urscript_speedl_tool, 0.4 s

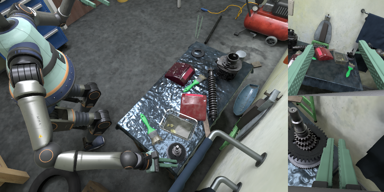R 37 831 145, 81 59 3, 4 0 -100, 7. L -275 462 844, 76 7 -64, -57 -39 -72, 80. Camera 905, -10 85 52, 99 12 0

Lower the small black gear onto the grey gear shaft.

speedl(in_tool([-0.038, -0.008, 0.075, 0.00, 0.00, 0.00]), a=5) # right
rq_move(255) # right
speedl(in_tool([0.000, 0.000, 0.000, 0.00, 0.00, 0.00]), a=5) # left
rq_move(0) # left
